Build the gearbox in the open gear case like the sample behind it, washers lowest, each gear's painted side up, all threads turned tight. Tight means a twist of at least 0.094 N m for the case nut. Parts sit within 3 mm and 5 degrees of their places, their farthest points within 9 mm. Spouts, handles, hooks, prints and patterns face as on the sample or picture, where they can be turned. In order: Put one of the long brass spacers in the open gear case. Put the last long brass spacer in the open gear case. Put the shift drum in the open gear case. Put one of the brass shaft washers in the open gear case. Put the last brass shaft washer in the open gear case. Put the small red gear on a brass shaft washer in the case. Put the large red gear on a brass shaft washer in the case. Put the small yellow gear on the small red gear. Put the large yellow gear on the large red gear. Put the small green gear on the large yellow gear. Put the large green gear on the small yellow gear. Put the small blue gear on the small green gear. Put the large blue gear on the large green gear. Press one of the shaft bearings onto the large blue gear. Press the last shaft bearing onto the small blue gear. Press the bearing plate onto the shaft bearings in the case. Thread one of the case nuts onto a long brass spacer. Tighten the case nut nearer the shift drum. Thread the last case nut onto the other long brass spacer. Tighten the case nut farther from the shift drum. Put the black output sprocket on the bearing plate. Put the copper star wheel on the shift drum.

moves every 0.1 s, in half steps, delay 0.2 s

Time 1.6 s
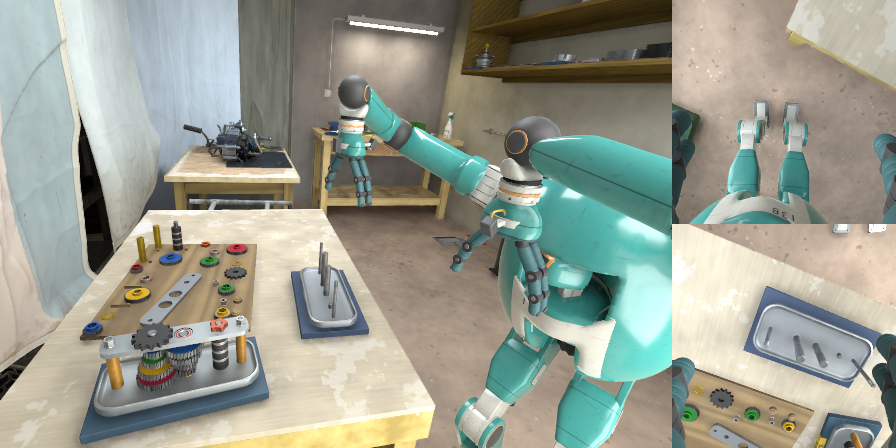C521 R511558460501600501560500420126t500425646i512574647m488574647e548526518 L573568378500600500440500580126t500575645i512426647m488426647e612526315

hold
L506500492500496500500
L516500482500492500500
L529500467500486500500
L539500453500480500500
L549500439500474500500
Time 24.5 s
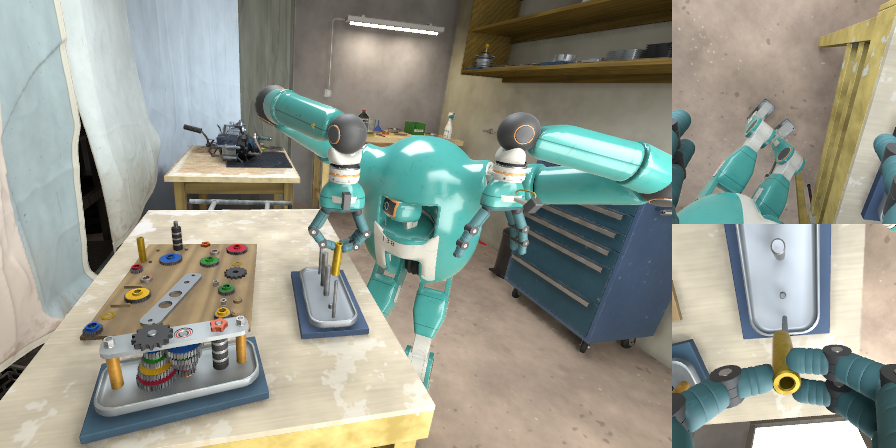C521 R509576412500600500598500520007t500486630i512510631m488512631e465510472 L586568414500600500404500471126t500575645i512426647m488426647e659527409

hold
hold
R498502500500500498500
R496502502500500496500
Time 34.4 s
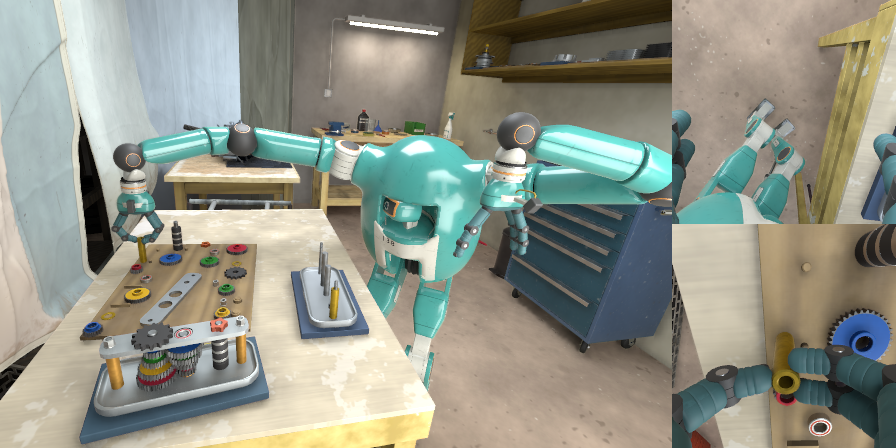C521 R373607470500600500598500521009t500486629i512511630m488513630e432538514 L586568414500600500404500471126t500575645i512426647m488426647e659527409

R506474500m500495498
R524458499t500504499i500496498e501466524
R548450497m500495498
R576456496t500505498m500494497
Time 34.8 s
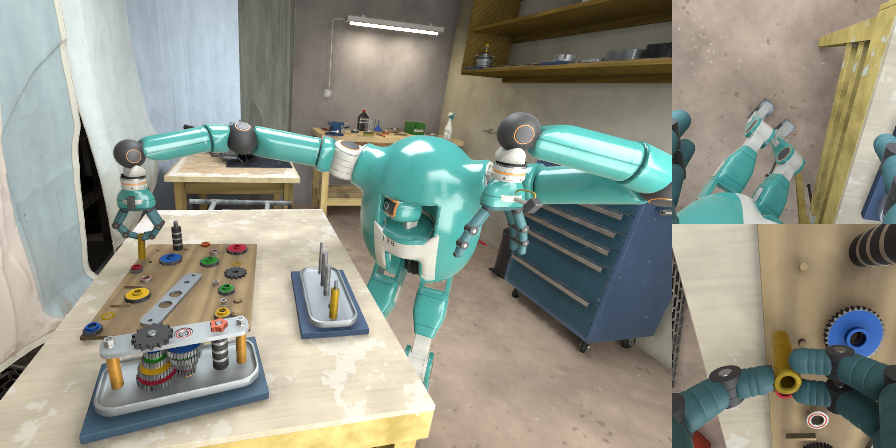C521 R375602469500600500598500521008t500486629i512511630m488512631e432535517 L586568414500600500404500471126t500575645i512426647m488426647e659527409

R598468496i500495498
R608476492t500506497m500493496
R612478493i500495497
R612480493
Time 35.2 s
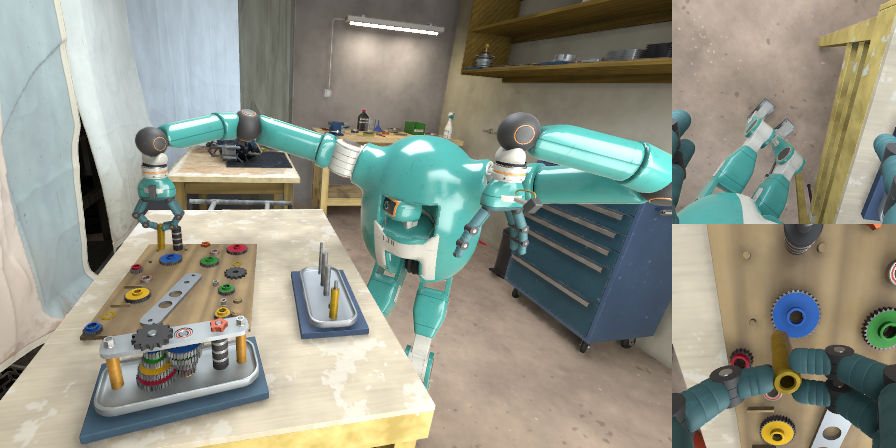C521 R394595468499600500598501521008t500487629i512511630m488512631e434528531 L586568414500600500404500471126t500575645i512426647m488426647e659526409

R612480493
R612480493
R614480493
R614480493
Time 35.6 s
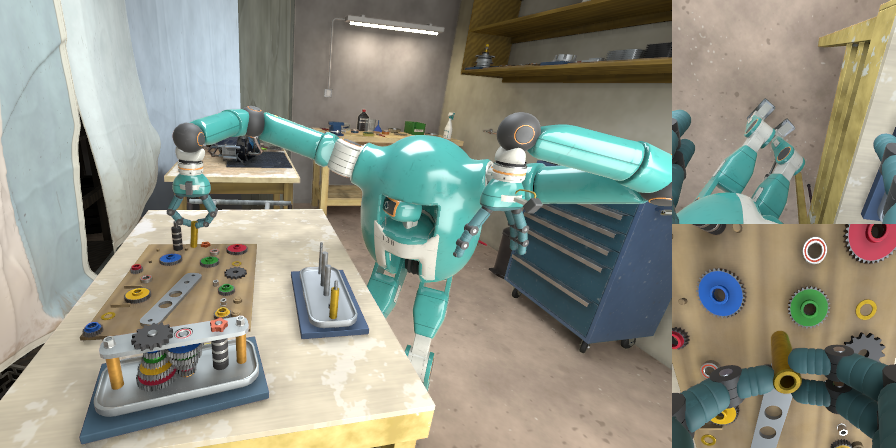C521 R421590466499600500598501521007t500487629i512511630m488512631e435527539 L586568414500600500404500471126t500575645i512426647m488426647e659526409

R614480493
R612482493
R612482493e503484478
R612480493
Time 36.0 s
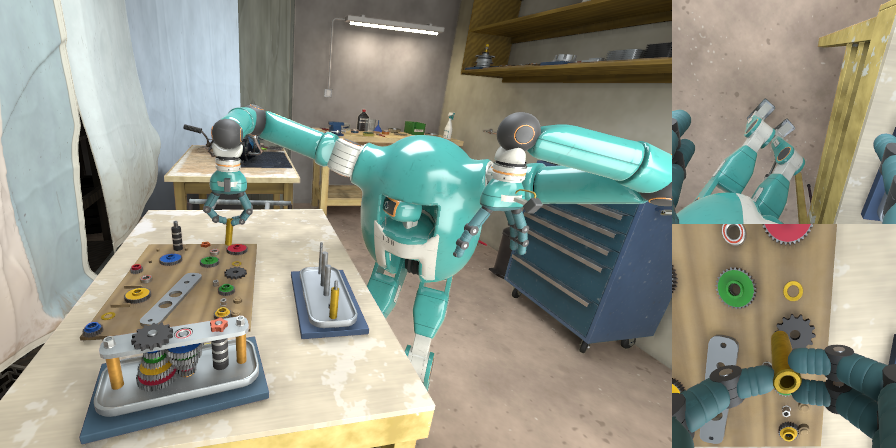C521 R442586465499600500598501521007t500487629i512511630m488512631e435526539 L586568414500600500404500471126t500575645i512426647m488426647e659526409

R612478493
R612480493
R610482493
R610482493500502498500e511468436
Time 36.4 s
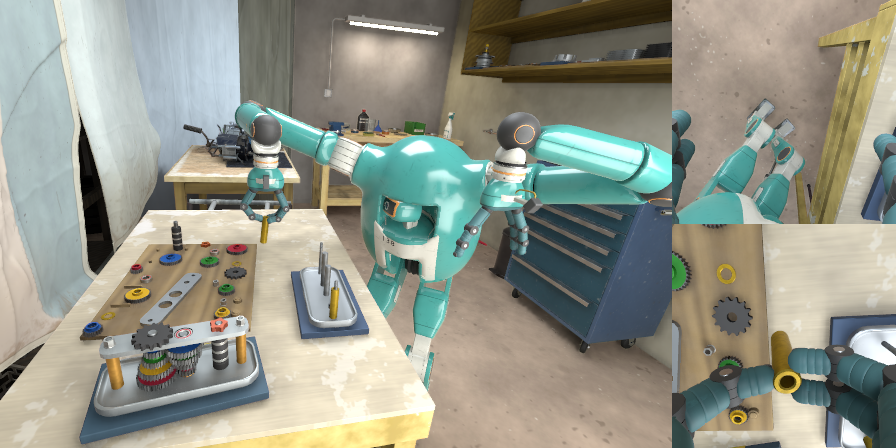C521 R466582463499600500598501521007t500487629i512511630m488512631e436521531 L586568414500600500404500471126t500575645i512426647m488426647e659527409

R608480492e518464430
R600482494e522464430
R584488494e523470437
R564494495
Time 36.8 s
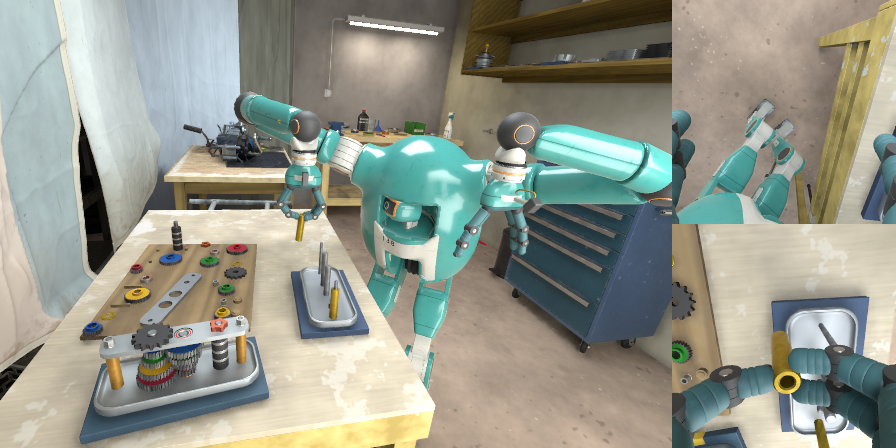C521 R489578461499600500598501520007t500487629i512511630m488512631e439514517 L586568414500600500404500471126t500575645i512426647m488426647e659527409

R544500497
R520500498m500492495
R506500500
hold
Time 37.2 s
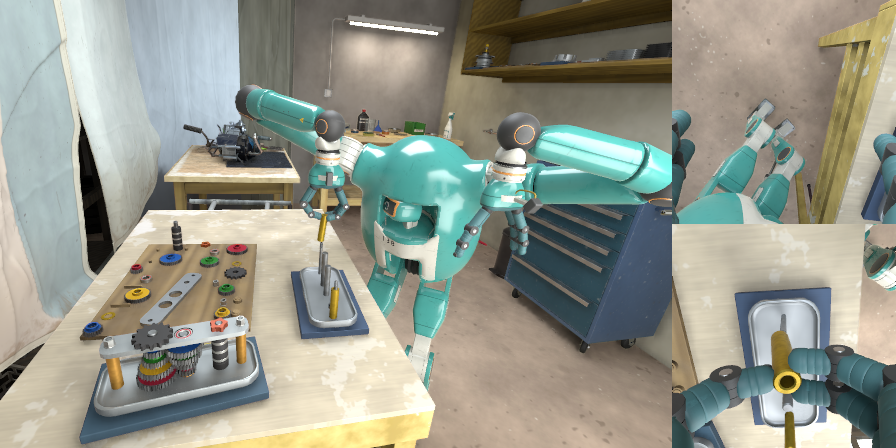C521 R499578460500600500598501520007t500487629i512511630m488512631e442511508 L586569414500600500404500471126t500575645i512426647m488426647e659527409

hold
R498500500500500498500
R494502498502500492500
R490504496502500486500
R490506496502500486500
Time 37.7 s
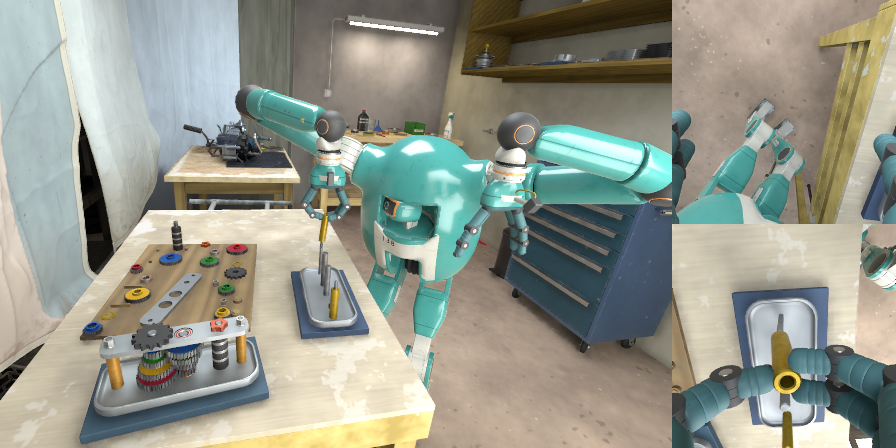C521 R499578460501600500598499520007t500487629i512511630m488512631e441512509 L586568414500600500404500471126t500575645i512426647m488426647e659527409

R494508498502500492500
R500510498
R502510500
R500508500
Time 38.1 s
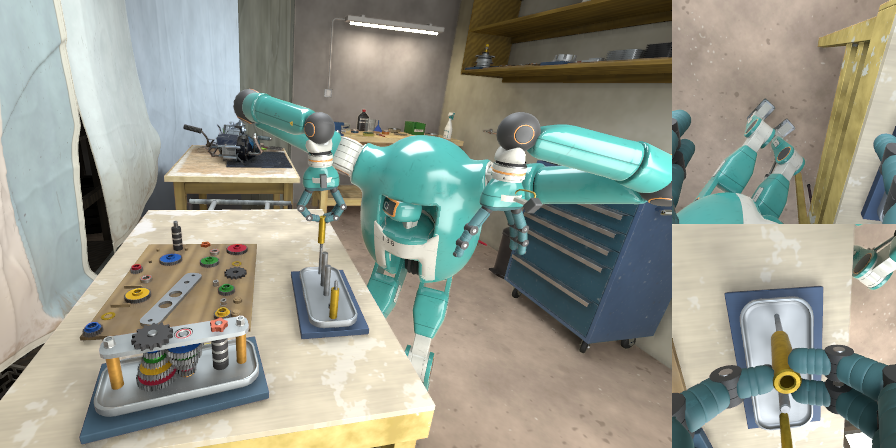C521 R497579460509600502598491520007t500487629i512511630m488512631e440514512 L586568414500600500404500471126t500575645i512426647m488426647e659527409

hold
hold
R500500500
hold
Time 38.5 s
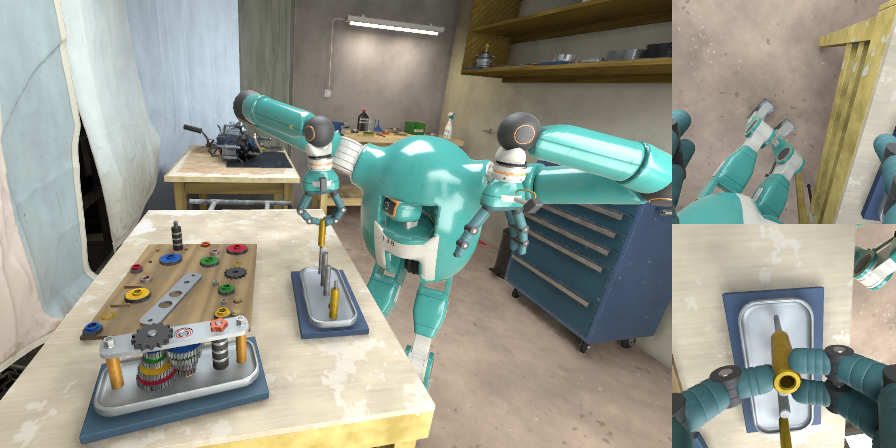C521 R497581460509600502598491520007t500487629i512511630m488512631e440515511 L586568414500600500404500471126t500575645i512426647m488426647e659527409

R500504500
R500514500
R500526500
R500538500
R500548500
R500558500e496514488
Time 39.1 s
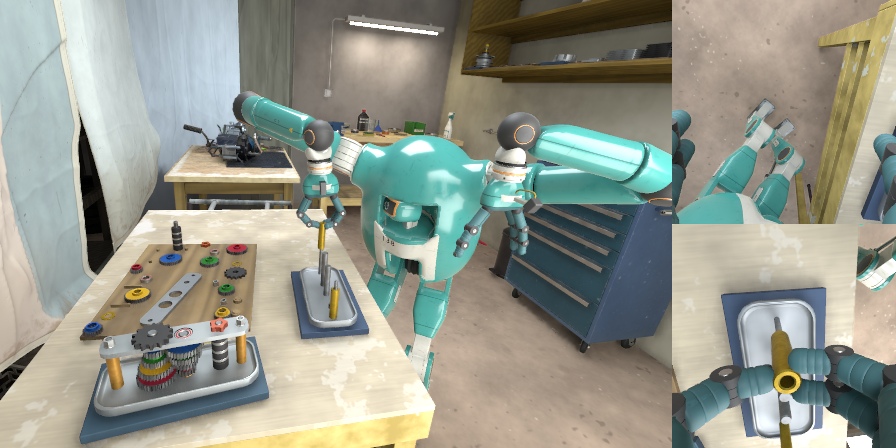C521 R497585460509600502598491520007t500487629i512511630m488512631e439517510 L586568414500600500404500471126t500575645i512426647m488426647e659527409

R500560500
R500552500
R500542500
R500530498t500505498i500495498m500491494
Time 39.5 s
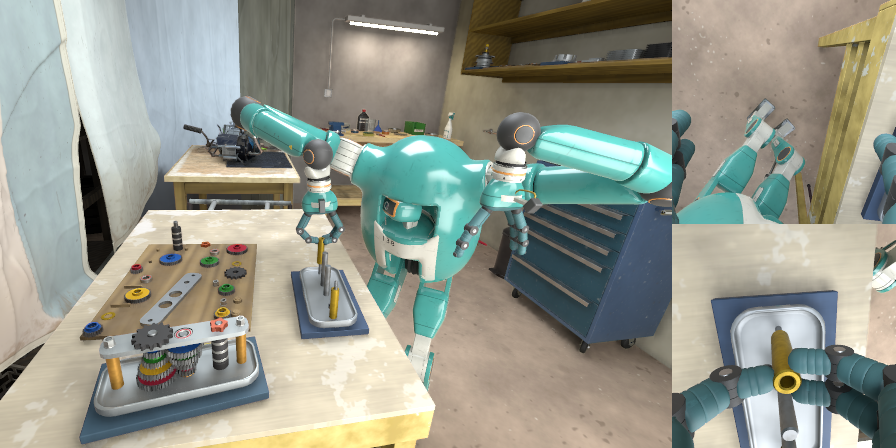C521 R497598460509600502598491520007t500487629i512511630m488512630e438520507 L586568414500600500404500471126t500575645i512426647m488426647e659527409

R500518498
hold
R500504500
hold
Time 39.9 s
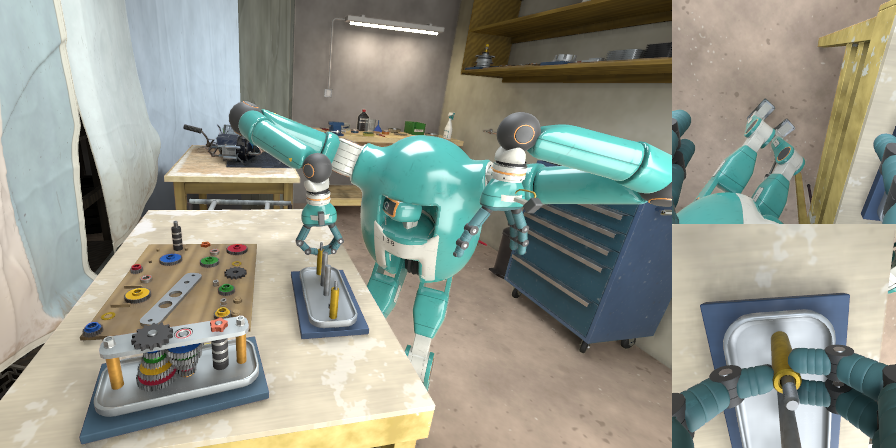C521 R497602460509600502598491520007t500486629i512511630m488511630e438522506 L586568414500600500404500471126t500575645i512426647m488426647e659527409

hold
R500500500
hold
hold
hold
R500500500
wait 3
Rt500505498i500496498m500493496
Rt500502499i500498499m500497498
Rt500499500i500501500m500501500
Rt500498500i500502500m500502500
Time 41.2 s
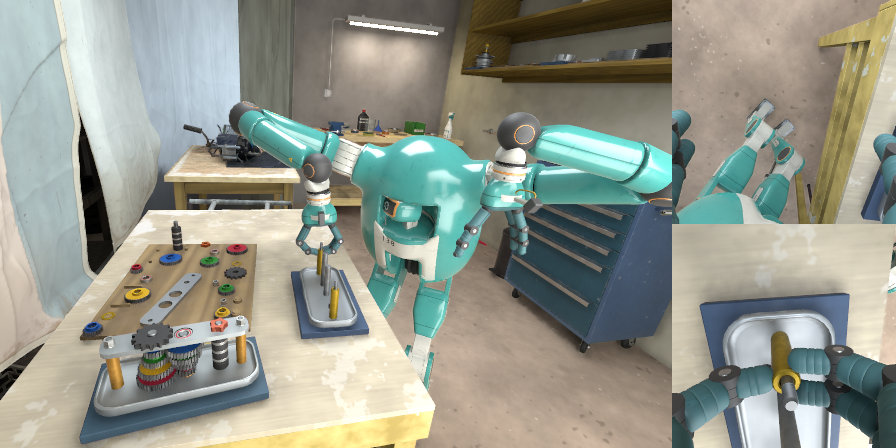C521 R497602460509600502598491520008t500486629i512511630m488511630e438522506 L586568414500600500404500471126t500575645i512426647m488426647e659527409

Rt500497500i500503500m500503500
Rt500496500i500504500m500504500
Rt500493500i500509500m500508500
hold
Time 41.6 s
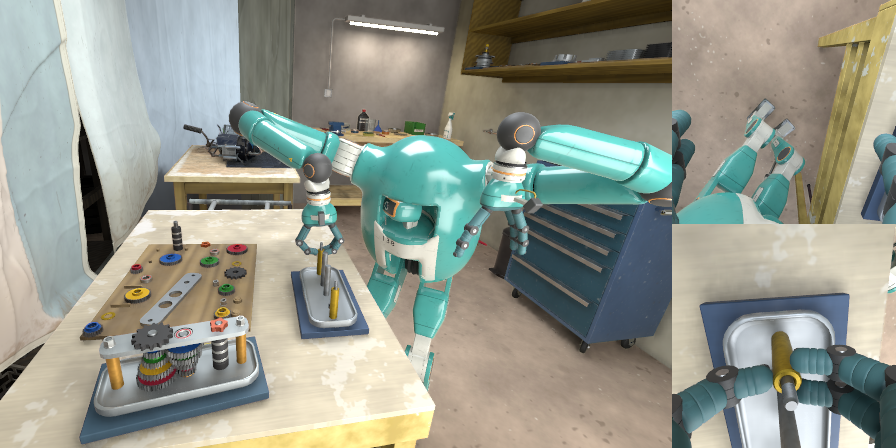C521 R497602460509600502598491520012t500484629i512513630m488514630e438522506 L586568414500600500404500471126t500575645i512426647m488426647e659527409

Ri500506500
hold
Rm500501500
hold
